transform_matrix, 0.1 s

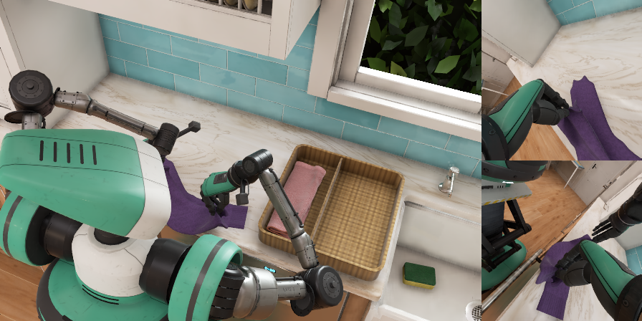R 339 -80 1005, 0 0 -100, -21 98 0, 0, tips 15 39 124, 21 51 126, 4 48 126, -12 47 121, -27 49 110. L 414 145 1006, -1 0 -100, -46 -89 1, 0, tips 16 -40 125, 22 -53 126, 4 -47 126, -13 -47 122, -28 -49 110. Base. Camera -384 -431 2030, 65 25 -72, 39 -92 2
right matrix: -0.978 -0.209 0.000 0.339 -0.209 0.978 -0.002 -0.080 0.000 -0.002 -1.000 1.005; gripper: 0.000; thumb: 0.015 0.039 0.124; index: 0.021 0.051 0.126; middle: 0.004 0.048 0.126; ring: -0.012 0.047 0.121; little: -0.027 0.049 0.110
left matrix: 0.885 -0.465 -0.014 0.414 -0.465 -0.885 -0.005 0.145 -0.011 0.011 -1.000 1.006; gripper: 0.000; thumb: 0.016 -0.040 0.125; index: 0.022 -0.053 0.126; middle: 0.004 -0.047 0.126; ring: -0.013 -0.047 0.122; little: -0.028 -0.049 0.110
base: 0.000 0.000 0.000

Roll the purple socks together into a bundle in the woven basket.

right matrix: -0.978 -0.208 0.004 0.364 -0.208 0.978 -0.002 -0.086 -0.003 -0.003 -1.000 0.983; thumb: 0.021 0.083 0.098; index: 0.018 0.024 0.112; middle: 0.005 0.034 0.118; ring: -0.012 0.046 0.121; little: -0.027 0.050 0.110
left matrix: 0.885 -0.465 -0.011 0.438 -0.465 -0.885 -0.006 0.139 -0.007 0.010 -1.000 0.984; thumb: 0.022 -0.084 0.098; index: 0.018 -0.024 0.112; middle: 0.005 -0.036 0.119; ring: -0.013 -0.046 0.122; little: -0.028 -0.050 0.109
